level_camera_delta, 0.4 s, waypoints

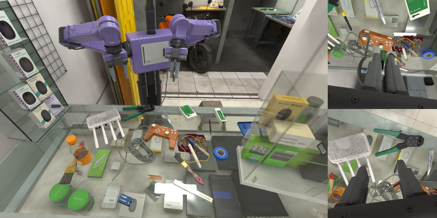R -214 366 641, 0 100 0, 90 0 45, 50. L 45 354 629, -10 91 -41, 97 0 -23, 10. Base. Camera 1608, 0 67 74, 100 1 0

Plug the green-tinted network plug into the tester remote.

R500500500 L500500500500500500490 B500500638
